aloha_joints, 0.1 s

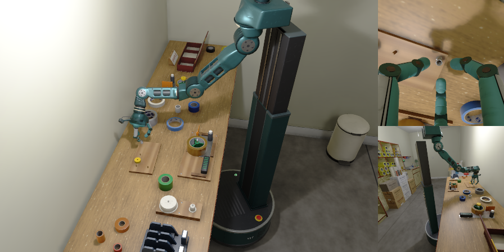R joints 15 36 54 38 -78 105, 593 -73 64, 0 0 -100, -57 -82 0, 37, tips 0 -29 153, 22 13 153, -22 13 153. Torso joints 811. Base. Camera 739 1264 1290, -22 -72 -66, -96 29 1
[0.268, 0.626, 0.947, 0.664, -1.354, 1.838, 0.25, 0.000, -0.029, 0.153, 0.022, 0.013, 0.153, -0.022, 0.013, 0.153, 0.811, 0.000, 0.000, 0.000]

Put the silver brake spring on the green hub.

[0.268, 0.626, 0.949, 0.664, -1.354, 1.839, 0.18, 0.000, -0.025, 0.151, 0.013, 0.008, 0.150, -0.013, 0.008, 0.150, 0.811, 0.000, 0.000, 0.000]
